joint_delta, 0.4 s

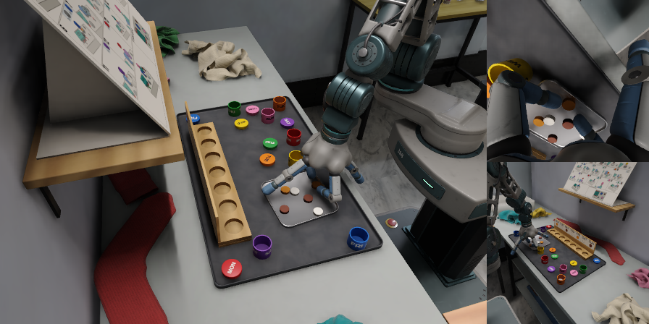R joints 65 -99 16 129 5 27 -59, 423 9 4, 16 0 -99, 0 100 0, 32, tips 0 -26 127, 124 0 138, 0 25 127, -124 0 138. Torso joints 524. Base. Camera 746 526 650, -20 -70 -69, -96 28 -1

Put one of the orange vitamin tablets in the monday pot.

R498494505502510498559501t500500500i500500500m500500500r500500500
